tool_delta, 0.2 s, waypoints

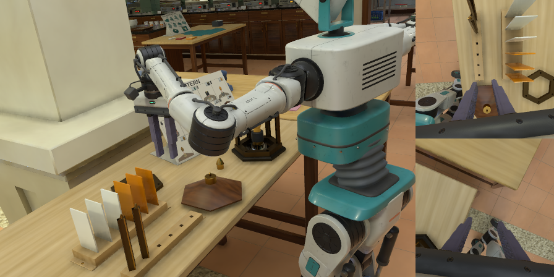R 458 529 1592, 0 100 0, 95 0 -32, 62. L -162 441 997, 0 100 1, -88 0 47, 34. Base. Camera 1502, -4 38 92, 99 11 0

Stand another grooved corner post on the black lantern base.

R500500500500500500500 L567496497500501505500 B500500500
